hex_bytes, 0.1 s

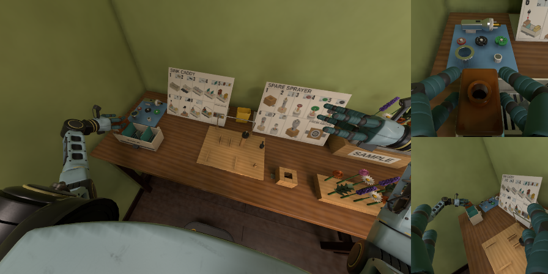R 348 276 274, -84 7 54, 52 41 75, 112, tips 19 -66 131, 19 66 131, -19 66 131, -19 -66 131. L -480 551 525, 23 57 79, 96 0 -28, 45, tips 19 31 131, 19 -31 131, -19 -32 131, -19 32 131. Base. Camera 697, 0 80 60, 100 0 0

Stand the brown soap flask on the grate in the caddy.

800800800800800800000800800800800800800800800800800800800800800800800800800970800800800800800800800800800800800800800800800
